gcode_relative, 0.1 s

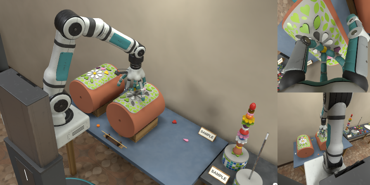R 495 -100 265, 0 2 -100, 100 0 0, 13, tips 0 -14 133, 89 -29 145, 9 12 132, -9 13 133, -89 -29 145. Base. Camera -557 -982 1298, 62 50 -61, 65 -76 4

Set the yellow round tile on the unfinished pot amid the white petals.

G91 G1 X-1.4 Y-2.1 Z0.7 A0.0 B0.0 C0.0 S0.0
M100 (thumb) 0.0 -1.3 0.6
M100 (middle) 0.9 1.0 1.0
M100 (ring) -0.1 0.9 0.9
